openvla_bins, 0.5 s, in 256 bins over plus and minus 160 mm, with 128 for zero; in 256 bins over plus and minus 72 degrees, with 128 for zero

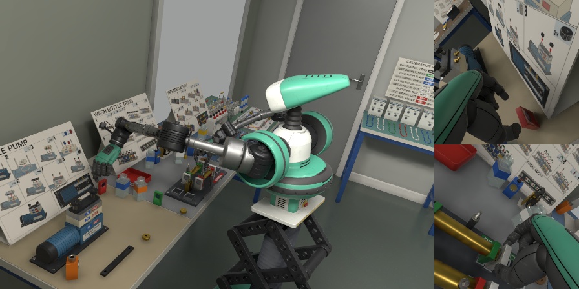R -77 83 1726, -16 90 41, -91 -29 29, 17, tips 14 25 124, 15 68 125, 6 45 63, -10 43 56, -22 42 51. L -460 127 1443, -16 90 41, 45 -31 84, 27, tips 15 -18 124, 15 -76 125, 7 -44 74, -10 -40 66, -21 -39 59. Base. Camera 882, 17 -89 -42

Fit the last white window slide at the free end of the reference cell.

128 131 129 128 128 128 5 128 128 128 128 128 128 128 128 128 128 128 128 128 128 128 128 128 128 128 128 128 72 128 128 128 128 128 128 128 128 128 128 128 128 128 128 128 128 128 128
